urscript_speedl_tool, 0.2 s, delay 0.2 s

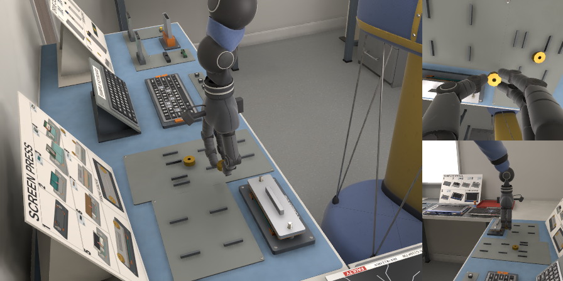R -13 628 813, 0 100 0, -36 0 93, 18, tips 0 -21 175, 15 20 178, -15 20 177. Camera 703, -4 57 82, 100 7 0

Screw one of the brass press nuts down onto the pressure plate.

speedl(in_tool([-0.046, -0.088, -0.026, -0.01, 0.02, -1.97]), a=5)
rq_move(250)
set_thumb([0.000, -0.010, 0.005])
set_index([0.000, 0.005, 0.000])
set_middle([0.000, 0.005, 0.000])
